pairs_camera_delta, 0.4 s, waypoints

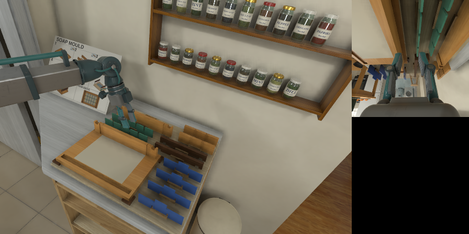R -189 18 806, 21 86 46, 42 -50 76, 36. Camera 639, 13 -79 -60

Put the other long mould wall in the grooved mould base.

position x=+41 y=-51 z=+90 rotation rx=+8.4 ry=-10.2 rz=+15.5
